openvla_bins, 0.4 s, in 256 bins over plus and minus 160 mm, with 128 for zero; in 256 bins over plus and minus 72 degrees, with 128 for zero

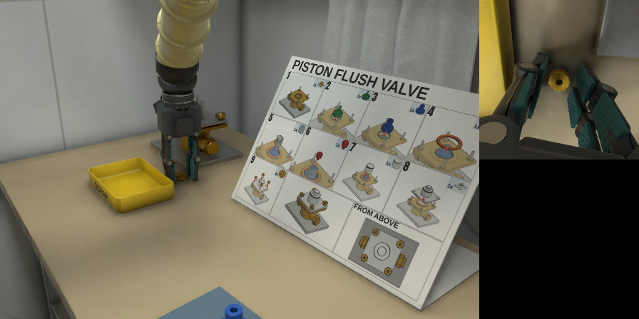R -124 23 1030, -1 93 38, 93 -13 35, 34. Camera 437, 0 -92 -38

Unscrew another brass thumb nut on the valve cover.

128 109 120 128 136 131 78
